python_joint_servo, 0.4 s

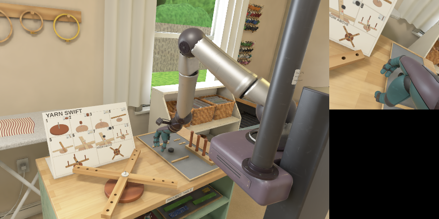R joints -37 61 -22 109 -21 -26 52, 526 168 892, -3 14 -99, 100 8 -2, 44, tips 15 18 124, 24 76 125, 6 76 125, -10 40 66, -21 39 60. Torso joints 840. Camera -418 611 1479, 85 -40 -35, -40 -91 9
arm.servo_j([-0.638, 1.070, -0.377, 1.898, -0.365, -0.457, 0.907])
arm.gripper.move(0.044)
arm.move_thumb(0.015, 0.018, 0.124)
arm.move_index(0.024, 0.076, 0.125)
arm.move_middle(0.006, 0.076, 0.125)
arm.move_ring(-0.010, 0.040, 0.066)
arm.move_little(-0.021, 0.039, 0.060)
torso.move(0.840)

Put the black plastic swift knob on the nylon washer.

arm.servo_j([-0.355, 1.119, -0.377, 1.745, -0.731, -0.484, 0.884])
arm.gripper.move(0.046)
arm.move_thumb(0.015, 0.017, 0.124)
arm.move_index(0.024, 0.077, 0.125)
arm.move_middle(0.006, 0.078, 0.125)
arm.move_ring(-0.010, 0.041, 0.066)
